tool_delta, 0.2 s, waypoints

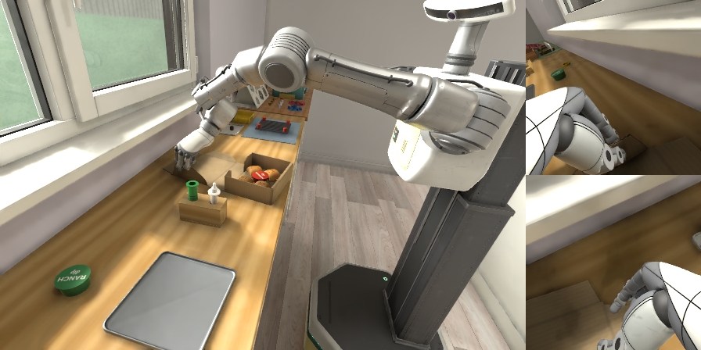R -177 387 982, -2 75 -66, -34 62 71, 23, tips 14 24 134, 17 78 135, 7 47 81, -11 43 71. L -236 426 786, -29 95 12, 49 4 87, 0, tips 17 -43 134, 19 -57 136, 7 -47 72, -11 -44 63. Base. Camera 468, 4 48 88, 100 -7 0

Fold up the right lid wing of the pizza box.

R500500500500500498501t500500500i500501500m500501500r500501499 L501499495499499500500t502486495i501515494m500499496r500499497 B500500500
